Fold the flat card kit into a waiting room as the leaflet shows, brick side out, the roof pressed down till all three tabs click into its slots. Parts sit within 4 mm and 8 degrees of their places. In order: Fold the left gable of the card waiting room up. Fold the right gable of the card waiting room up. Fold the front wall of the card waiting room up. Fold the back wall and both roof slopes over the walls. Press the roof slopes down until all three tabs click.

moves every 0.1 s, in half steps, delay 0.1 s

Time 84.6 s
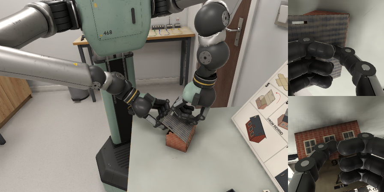C532 R514607369574565483538480591000t500495648i523511608m500511608r477511608e398527347 L532598361488599507586514450000t500498644i523489608m500489608r477489608e577501416

R502504504503500496500 Lt500505502
Rt500502499 Lt500505503
R501500502
Rt500503498 Lt500505503
Rt500503498
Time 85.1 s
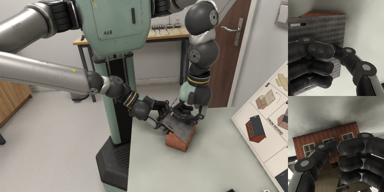C532 R514608370577562484537477590000t500497647i523511608m500511608r477511608e396530348 L532598361494600503586506449000t500499644i523489608m500489608r477489608e575500415

Rt500503498
hold
R501500502t500502499
hold
R502500504
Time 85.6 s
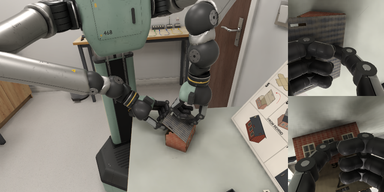C532 R514608370577562485537477590000t500500645i523511608m500511608r477511608e396530348 L532598361495600503586506449000t500501645i523489608m500489608r477489608e575500415

hold
R501498502
hold
L497506504500498500500
Rt500500501 L498506505495498489500t500502502
L499506507488498479500
R496502502501500502500 L496504506485498474500e475484486
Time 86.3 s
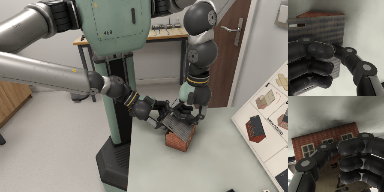C532 R515608370577562485537477590000t500501644i523511608m500511608r477511608e396530348 L532598361498600501586502449000t500501646i523489608m500489608r477489608e575499415

R491504504t500499501 L494504505484498472500t500500501e458472478
R480506510505500502500 L494504505484498472500e450468476
R468510512510500502500 L496502504485498474500e452478475
R461508502519500497500t500499500 L496502504488498475500
R460504491529500495500 L497502504488498477500r500500501
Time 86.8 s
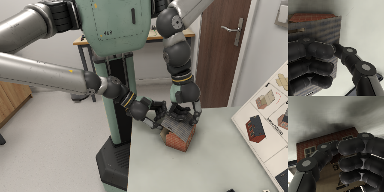C532 R509610371576564488537472589000t500501645i523511608m500511608r477511608e389530350 L532599362525596485583471452000t500502647i523489608m500489608r477489607e562491409

R463500480534502492500 L496504504487498478500t500498498m500500501e446490476
R473498473535506489500 L497504504488498479500e433478477
R480498472536510487500 L497502504490500480500t500498498
R484500472536512487500 L497502504489500483500e446494482
R488500470533516486500 L499504503493498490500r500499502
